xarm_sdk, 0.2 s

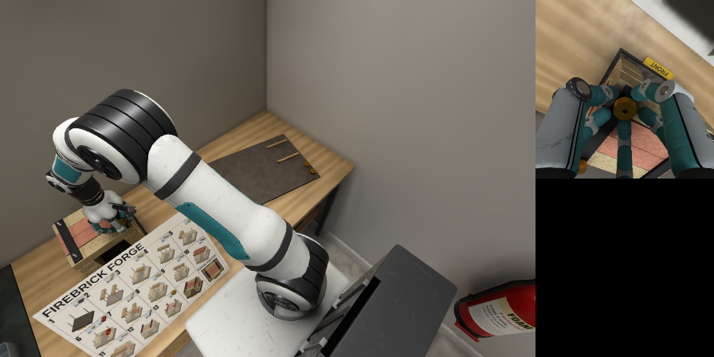R 598 222 180, 0 -1 -100, 37 93 0, 35, tips 0 -26 146, 24 -8 147, 15 21 147, -15 20 146, -25 -8 147. Base. Camera -4 136 899, 43 -43 -79, -70 -71 0
arm.set_servo_cartesian([598.3, 222.0, 180.2, -179.7, 0.1, 158.2])
arm.set_gripper_position(189)
arm.move_thumb(0.0, -25.9, 146.2)
arm.move_index(24.5, -7.7, 146.7)
arm.move_middle(15.0, 20.6, 146.7)
arm.move_ring(-15.1, 20.3, 146.0)
arm.move_little(-24.7, -8.2, 146.9)
base.move(0.0, 0.0, 0.0)

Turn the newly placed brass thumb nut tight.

arm.set_servo_cartesian([597.8, 221.7, 180.0, -180.0, -0.3, 185.2])
arm.set_gripper_position(192)
arm.move_thumb(0.0, -26.5, 145.5)
arm.move_index(24.0, -8.1, 146.5)
arm.move_middle(15.1, 21.4, 146.2)
arm.move_ring(-15.3, 20.5, 146.1)
arm.move_little(-24.6, -8.0, 146.9)
base.move(0.0, 0.1, 0.0)
